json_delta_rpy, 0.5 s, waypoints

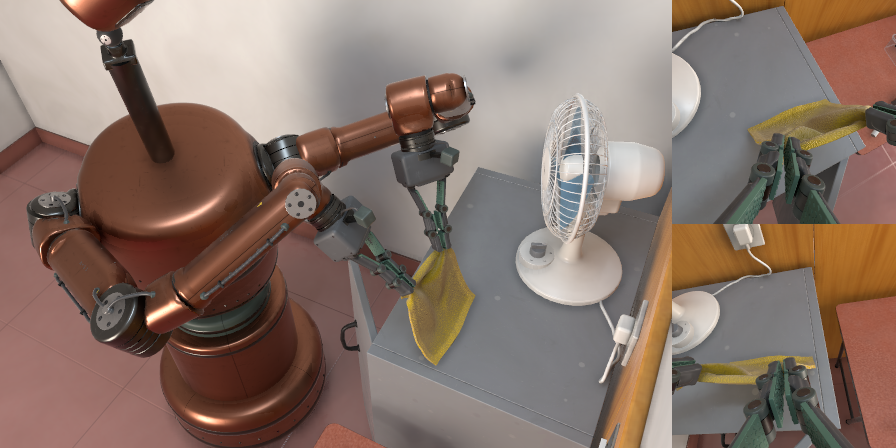R 518 371 964, 39 55 -74, 81 -58 0, 3. L 440 473 962, 50 5 -86, 11 -99 0, 4. Camera 1184 144 1839, -69 13 -71, 27 96 -9

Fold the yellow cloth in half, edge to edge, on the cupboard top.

{"right": {"position": {"x": 27.2, "y": 23.4, "z": 14.3}, "rotation": {"roll": 0.1, "pitch": -0.2, "yaw": 0.0}, "grip": 0.00}, "left": {"position": {"x": 25.8, "y": 21.7, "z": 16.2}, "rotation": {"roll": 0.1, "pitch": 0.2, "yaw": 0.0}, "grip": 0.04}}
